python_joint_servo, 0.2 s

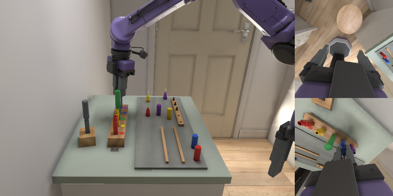R joints 141 29 -30 76 16 -62 -33, 482 -600 119, 5 -4 -100, 16 -99 5, 17. L joints 142 -4 40 91 -5 -69 67, 474 -7 165, 0 0 -100, 0 -100 0, 94. Torso joints 694. Camera 834 57 421, -54 -74 -40, -82 58 3
right.servo_j([2.458, 0.505, -0.524, 1.323, 0.287, -1.084, -0.582])
right.gripper.move(0.017)
left.servo_j([2.483, -0.067, 0.691, 1.585, -0.087, -1.209, 1.168])
left.gripper.move(0.094)
torso.move(0.694)

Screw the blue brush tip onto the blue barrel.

right.servo_j([2.450, 0.514, -0.517, 1.336, 0.273, -1.043, -0.612])
right.gripper.move(0.000)
